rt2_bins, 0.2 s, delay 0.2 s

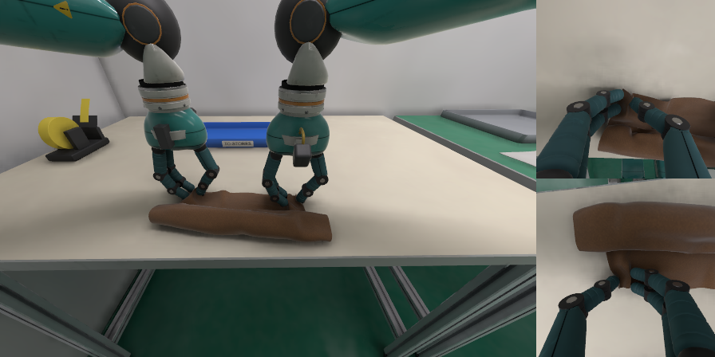R 446 -43 17, 0 0 -100, 2 100 0, 15, tips 0 -18 146, 12 15 146, -12 14 146. L 465 143 17, 1 1 -100, -2 -100 -1, 9, tips 0 14 145, 12 -11 147, -12 -14 147. Base. Head 0 34. Camera 195 0 225, 83 0 -56, 0 -100 0

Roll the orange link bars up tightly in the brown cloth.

0 128 130 128 128 128 128 253 128 130 128 128 125 128 128 126 128 128 126 127 128 128 128 255 128 127 128 128 130 129 128 130 128 128 128 128 128 128
